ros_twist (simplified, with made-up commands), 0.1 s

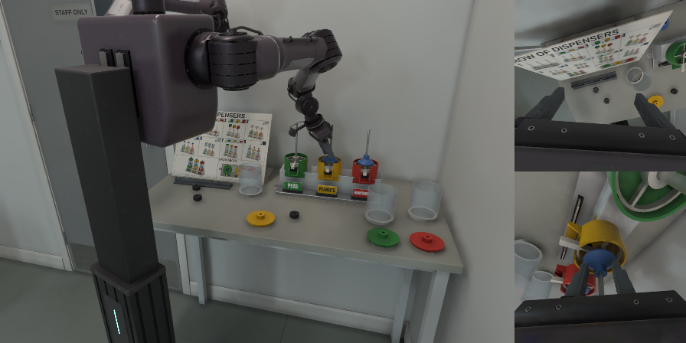R 661 -181 1026, 34 -29 -90, 64 76 0, 36. L 559 249 1259, 0 0 -100, 0 -100 0, 110. Base. Camera -507 -704 1491, 74 54 -39, 58 -81 -2

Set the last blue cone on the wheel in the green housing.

right_twist: {linear: {x: -0.011, y: 0.003, z: 0.019}, angular: {x: 0.00, y: 0.00, z: 0.00}}
right_gripper: {position: 0.036}
left_twist: {linear: {x: 0.000, y: 0.000, z: 0.000}, angular: {x: 0.00, y: 0.00, z: 0.00}}
left_gripper: {position: 0.110}
cmd_vel: {linear: {x: 0.000, y: 0.000}, angular: {z: 0.00}}
